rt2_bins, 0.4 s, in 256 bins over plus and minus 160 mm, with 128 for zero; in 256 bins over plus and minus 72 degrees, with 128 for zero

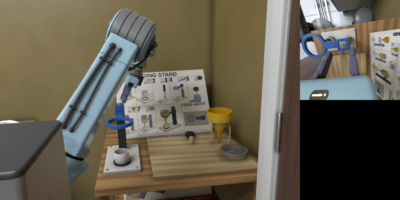R 559 -171 1064, -2 42 -91, 100 7 1, 45. Base. Camera -346 -194 1258, 97 -8 -23, -9 -99 -5

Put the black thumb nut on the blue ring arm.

0 133 79 114 117 127 177 94 128 128 128
